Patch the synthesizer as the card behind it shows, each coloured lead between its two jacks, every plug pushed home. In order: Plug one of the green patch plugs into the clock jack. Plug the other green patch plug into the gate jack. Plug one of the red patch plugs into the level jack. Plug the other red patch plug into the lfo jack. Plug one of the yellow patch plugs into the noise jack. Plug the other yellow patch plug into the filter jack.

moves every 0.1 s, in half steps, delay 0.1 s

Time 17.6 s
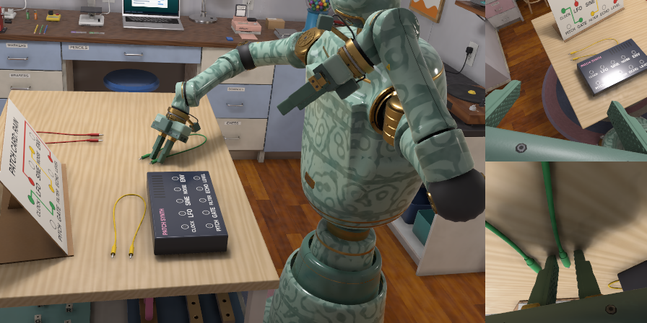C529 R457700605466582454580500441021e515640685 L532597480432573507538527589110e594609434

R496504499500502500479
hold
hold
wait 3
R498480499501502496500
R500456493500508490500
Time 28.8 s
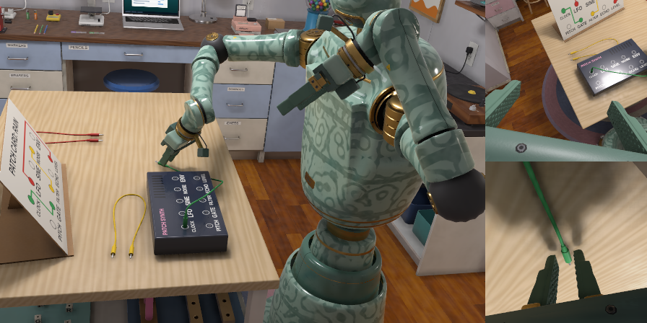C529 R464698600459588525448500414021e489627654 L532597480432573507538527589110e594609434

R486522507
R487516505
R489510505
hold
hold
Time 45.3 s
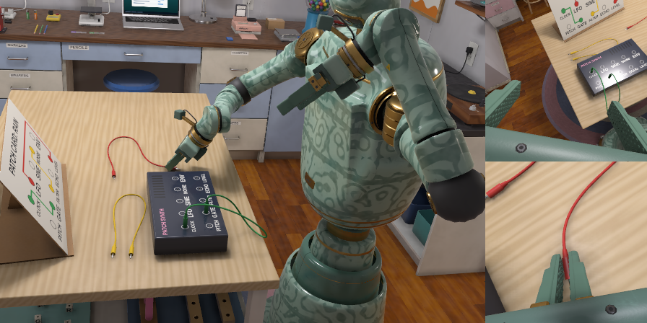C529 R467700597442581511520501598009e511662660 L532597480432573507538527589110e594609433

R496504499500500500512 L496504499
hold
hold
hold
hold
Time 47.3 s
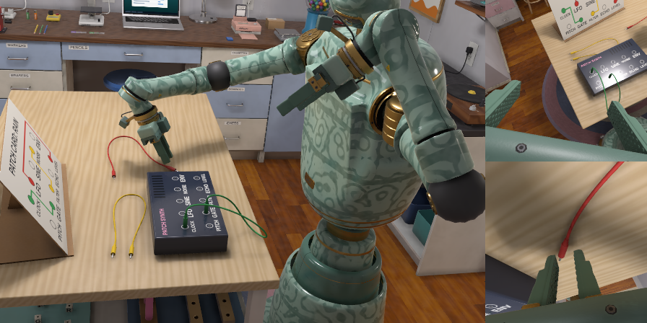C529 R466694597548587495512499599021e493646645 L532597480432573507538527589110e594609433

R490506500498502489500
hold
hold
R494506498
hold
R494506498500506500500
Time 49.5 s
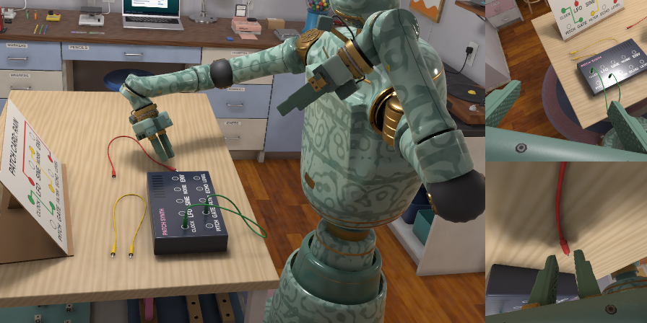C529 R466694598549582470553499585021e496647654 L532597480432573507538527589110e594609433

R503534495
R506528492
R507522490
R506516492
R502510494
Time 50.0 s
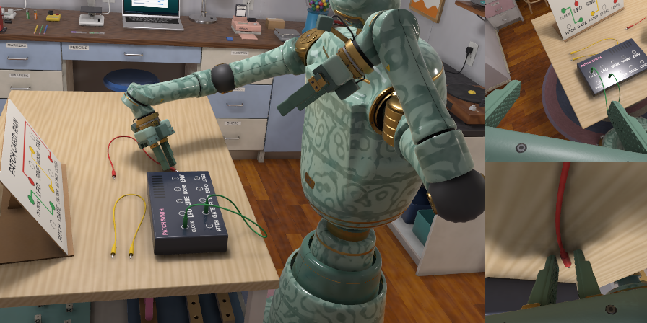C529 R469700596549582470553500585021e498651653 L532597480432573507538527589110e594609434

hold
R499508497498498499479
hold
hold
R497508498
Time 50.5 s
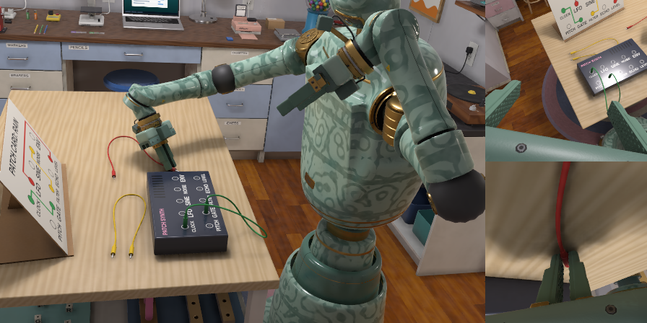C529 R469700596549582470552500585009e498651653 L532597480432573507538527589110e594609433

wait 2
R498484499504508498500
R500460500506518495500
R502446501511532491500
R506450502515546486500
R509456501518554481500
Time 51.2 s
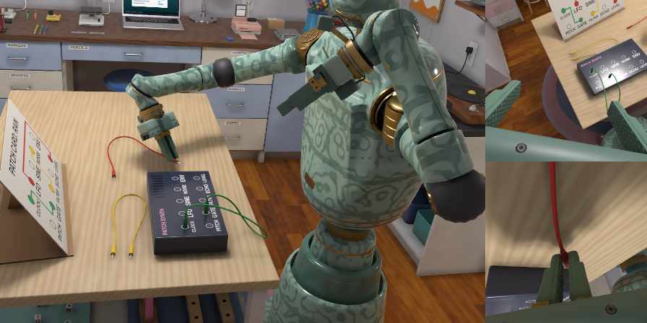C529 R471692596547582467566493575009e498647657 L532597480432573507538527589110e594609433

R510462500519556476500
R511466498520558475500
R512466496518558474500
R512464496518556474500
R513464495517556471500
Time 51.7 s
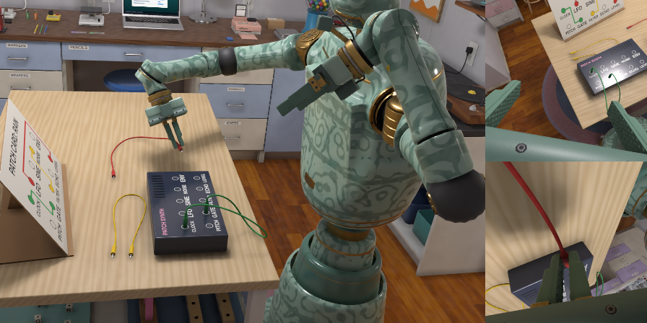C529 R475681596544579457589467530009e500640667 L532597480432573507538527589110e594609433

R514466490516556470500
R516468487517554468500
R517470482515552467500
R516470480516552465500
R516472477515554464500
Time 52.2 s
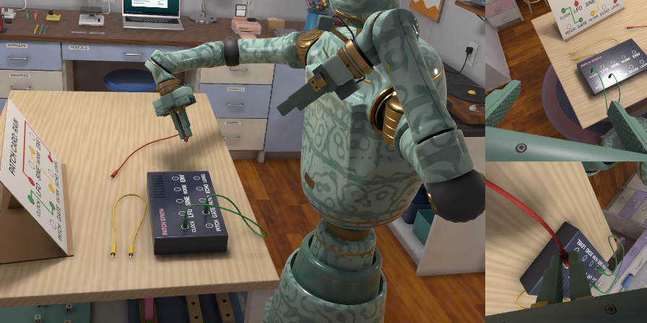C529 R480671592541574447576440476009e502634675 L532597480432573507538527589110e594609433

R517472475515552464500
R517476471516552462500
R519480469514550461500
R516484465514550461500
R515486464514550461500
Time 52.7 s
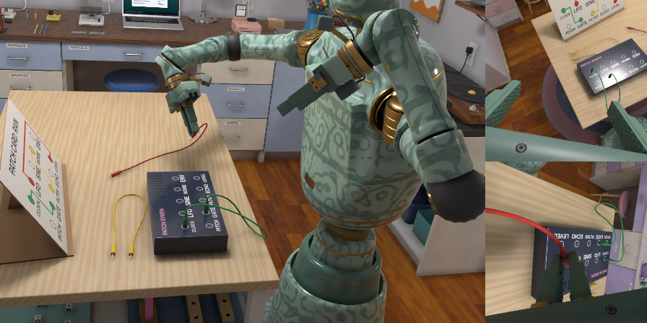C529 R485665586539569439538427443009e503631677 L532597480432573507538527589110e594609433

R515490464513550460500
R514490466513550460500
R512494465513550460500
R510498463512550457500
R509504465512550457500
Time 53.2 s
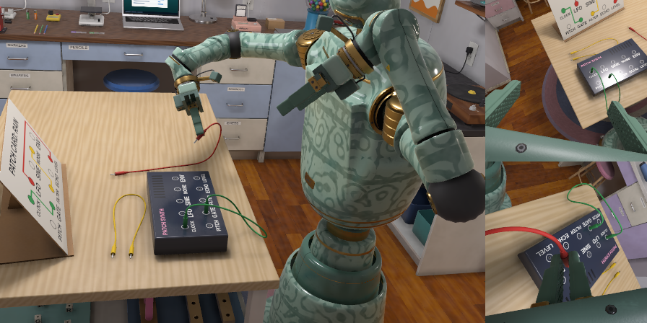C529 R490662576533564431482432429009e503629677 L532597480432573507538527589110e594609433

R504508469511550459500
R502514472509548458500
R499520477509548458500
R495524482509548458500
R492526487508548457500
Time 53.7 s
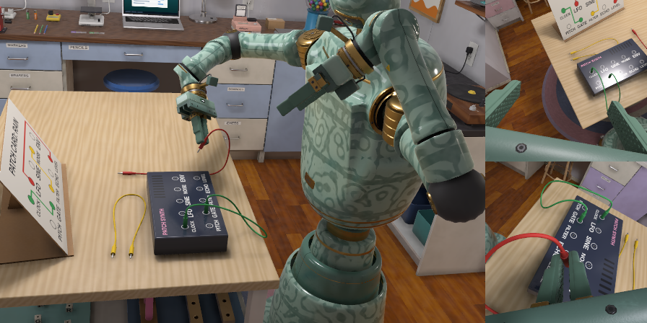C529 R492665569523560423427459446009e503630677 L532597480432573507538527589110e594609433

R490530490506548456500
R487534494508548457500
R487540498507542461500
R488542499504536469500
R490540500501528477500
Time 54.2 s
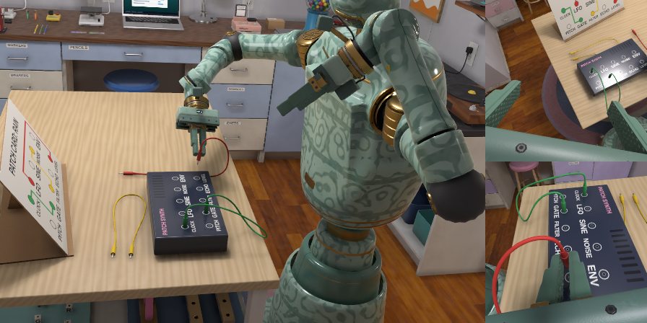C529 R490673567514557419403490476009e504631677 L532597480432573507538527589110e594609433

R493532500501518484500
R493520500501508491500
hold
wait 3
R494504501
hold
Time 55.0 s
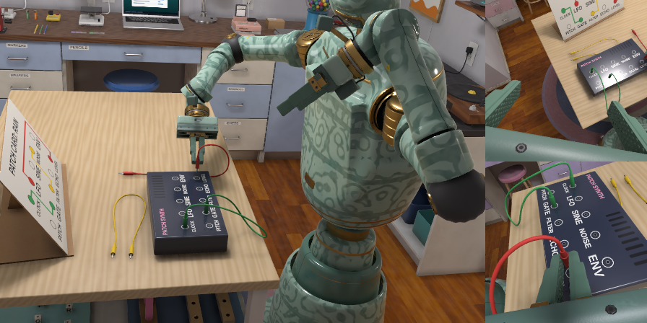C529 R489678567511557418401500487009e504633677 L532597480432573507538527589110e594609433

R495504504
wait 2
R496502499
R496504499
R497514498
R498526499
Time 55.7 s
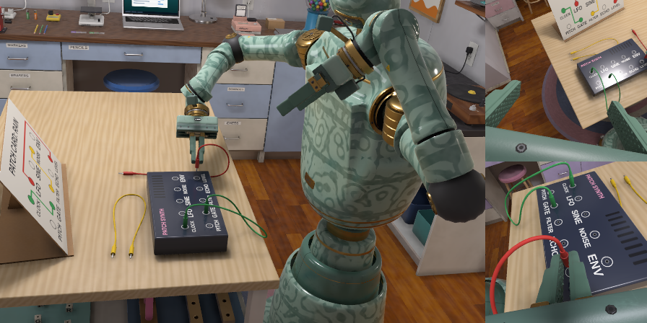C529 R489678567511557418401500487009e504633677 L532597480432573507538527589110e594609433

R498524499
R496518499
R494516501
R494516501502500501500
R494514501
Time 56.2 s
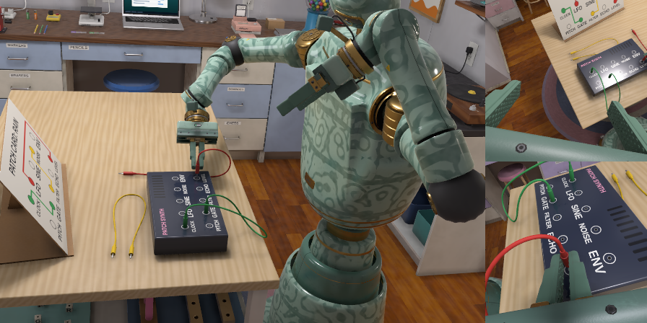C529 R489682567511557418401500487009e505635677 L532597480432573507538527589110e594609433

R494514501
R494512501
hold
hold
R494516501
